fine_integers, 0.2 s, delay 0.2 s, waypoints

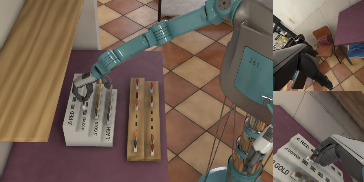R 550 -541 178, 6 -5 -100, 71 -70 8, 5, tips 15 36 124, 24 56 125, 6 57 125. L 373 169 270, 0 0 -100, -100 0 0, 96, tips 15 12 123, 21 -106 124, 4 -106 125. Base. Camera 1169 433 1247, -51 -54 -67, -72 69 0
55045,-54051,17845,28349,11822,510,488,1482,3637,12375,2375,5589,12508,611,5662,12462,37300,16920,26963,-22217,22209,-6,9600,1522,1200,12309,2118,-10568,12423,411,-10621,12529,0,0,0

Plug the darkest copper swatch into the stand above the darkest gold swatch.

55096,-54145,16614,28374,11715,413,0,1704,5400,11723,2189,4666,12169,525,4902,12133,37319,16939,26946,-22221,22209,-1,9600,1521,1200,12309,2118,-10568,12423,411,-10621,12529,-4,-2,0
